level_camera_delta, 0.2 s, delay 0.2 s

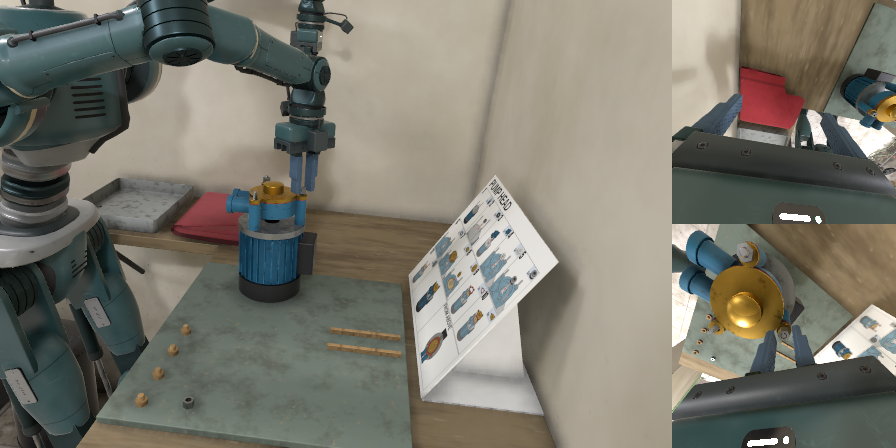R -39 308 942, 0 100 -1, 73 0 69, 23. L -56 157 1282, 0 100 0, -8 0 -100, 110. Base. Camera 553, 3 38 93, 100 -8 0

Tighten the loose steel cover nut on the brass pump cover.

R500500501500396501500 L500500500 B500500500
